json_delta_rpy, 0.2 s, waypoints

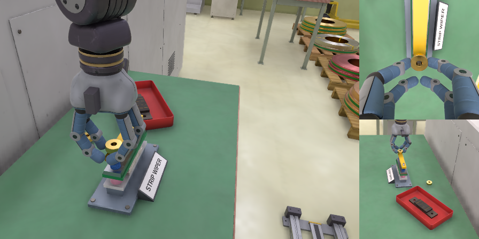R 746 -161 125, 1 1 -100, -100 -4 -1, 24, tips 18 -19 146, 18 21 146, -18 9 143, -18 -9 143. Base. Camera 578 185 433, 12 -83 -54, -98 -19 6

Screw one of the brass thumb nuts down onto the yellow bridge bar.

{"arm": {"position": {"x": 3.9, "y": 0.1, "z": -0.6}, "rotation": {"roll": 0.0, "pitch": 0.3, "yaw": -11.9}, "grip": 0.07, "thumb": {"thumb_x": 0.2, "thumb_y": 7.3, "thumb_z": -2.3}, "index": {"index_x": 0.0, "index_y": -11.3, "index_z": -3.1}, "middle": {"middle_x": 0.0, "middle_y": -0.2, "middle_z": 0.0}, "ring": {"ring_x": 0.0, "ring_y": 0.2, "ring_z": 0.0}}}
